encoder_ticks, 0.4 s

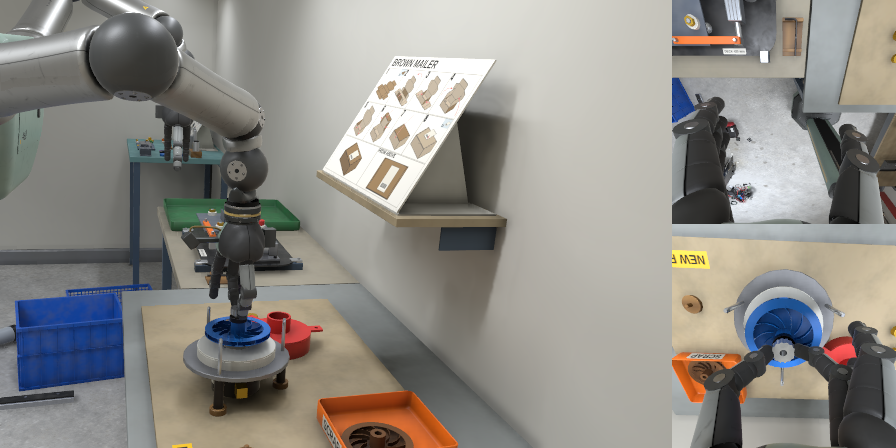R joints 108 44 -117 111 -72 7 54, 495 -236 168, 1 0 -100, -19 98 -1, 19, tips 0 -20 144, 23 78 145, 0 17 146, -23 84 143. L joints -8 132 7 126 -60 30 -130, 398 392 312, 0 0 -100, 0 -100 0, 126, tips 0 76 145, 23 -74 147, 0 -74 147, -23 -74 147. Torso joints 825. Base. Camera 372 -1280 572, 25 94 -23, 97 -24 8
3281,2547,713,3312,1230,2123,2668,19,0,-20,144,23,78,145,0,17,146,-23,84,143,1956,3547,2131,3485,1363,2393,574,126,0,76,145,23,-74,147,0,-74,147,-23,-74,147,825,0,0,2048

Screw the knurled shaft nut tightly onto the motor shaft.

3282,2547,716,3313,1226,2125,2679,7,0,-21,144,23,78,145,0,16,146,-23,85,143,1957,3547,2131,3486,1363,2393,574,126,0,76,145,23,-74,147,0,-74,147,-23,-74,147,825,0,0,2048
